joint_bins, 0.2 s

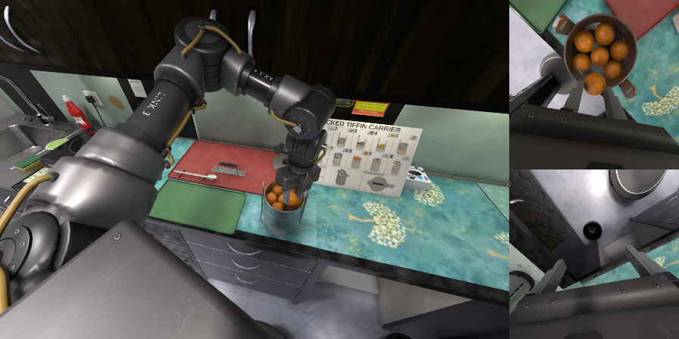R joints -5 132 -6 120 -57 30 128, 355 -523 327, 0 0 -100, 0 100 0, 110. L joints 111 18 -113 112 -68 13 56, 476 134 209, 0 0 -100, 81 -58 0, 37. Torso joints 803. Base. Head 33 44. Camera 119 45 663, 61 39 -69, 54 -84 0

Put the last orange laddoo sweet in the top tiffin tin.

128 128 128 129 128 128 128 255 128 128 128 128 128 127 128 77 128 128 128 128 128 128
